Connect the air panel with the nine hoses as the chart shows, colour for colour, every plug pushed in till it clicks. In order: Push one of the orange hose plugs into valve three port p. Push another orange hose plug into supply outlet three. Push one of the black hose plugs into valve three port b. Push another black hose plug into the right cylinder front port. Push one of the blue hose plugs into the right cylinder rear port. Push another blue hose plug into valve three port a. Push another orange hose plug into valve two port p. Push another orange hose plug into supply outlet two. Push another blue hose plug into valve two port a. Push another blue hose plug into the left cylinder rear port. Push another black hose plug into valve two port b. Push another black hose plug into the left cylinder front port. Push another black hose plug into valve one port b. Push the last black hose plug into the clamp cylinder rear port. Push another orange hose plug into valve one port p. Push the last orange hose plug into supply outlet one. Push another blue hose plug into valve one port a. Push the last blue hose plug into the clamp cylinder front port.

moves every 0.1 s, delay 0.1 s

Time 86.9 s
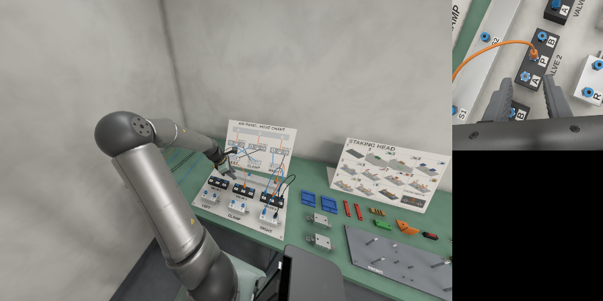C539 R506645384547588501501501400035e450541315 E433539

R475464528502522516500
R476466531503522516504
R474473536505521516500
R473481541506522515500
R471494545507521514500
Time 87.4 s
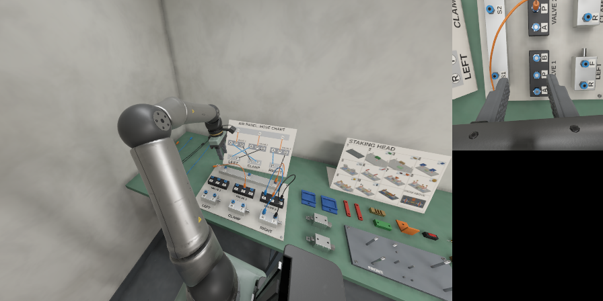C539 R492626402516598494460501408043e457544324 E433539

R470507546508519513500
R474520540507517511500
R481530531506513508500
R490529518505508505500
R496522507503504502500
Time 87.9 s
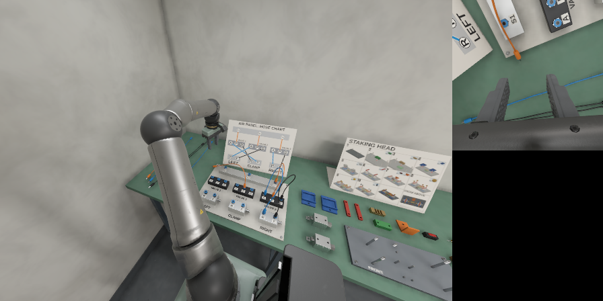C539 R478634422496600503434500425043e457554336 E433539

R500512502501502501500
R500505501
hold
hold
R501507501502497502496
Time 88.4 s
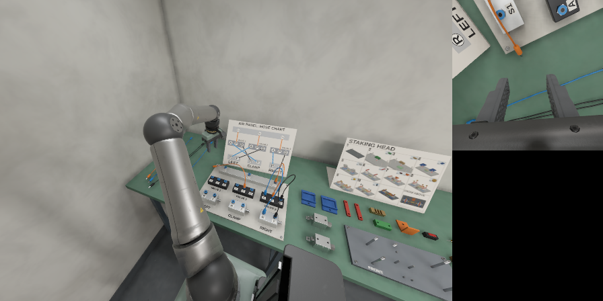C539 R478639423494600505432500427043e457554337 E433539

R502515503505494504490
R505524505507491508500
R506532507507488510494
R507537508507488510500
R504539507506490509497
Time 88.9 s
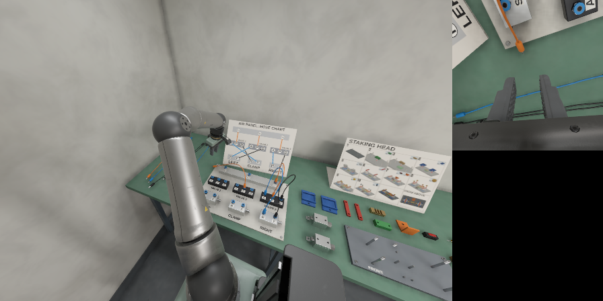C539 R480651426480597513445500417027e465556342 E433539

R503540505504492507500
R501541505503495505500
R497539505502497503500
R495534503
R496525502
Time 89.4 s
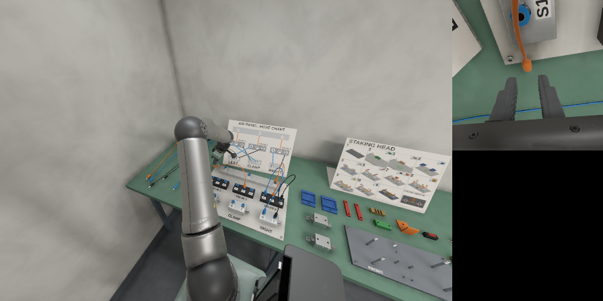C539 R480673429469594516454500411024e472566352 E433539

R497516501
R498508501
R500503500500500500476
R500501500
hold
